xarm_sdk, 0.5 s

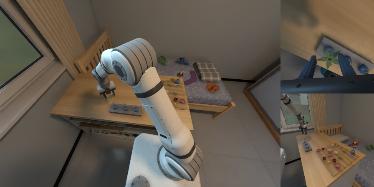R 384 465 164, 1 0 -100, 61 -80 1, 50. Base. Camera -3 163 757, 60 11 -79, 17 -98 0
arm.set_servo_cartesian([384.3, 465.5, 164.0, 179.6, -0.2, 37.2])
arm.set_gripper_position(387)
base.move(0.0, 0.0, 0.0)

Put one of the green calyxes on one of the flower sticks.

arm.set_servo_cartesian([367.1, 451.9, 159.5, 179.7, -0.2, 37.7])
arm.set_gripper_position(310)
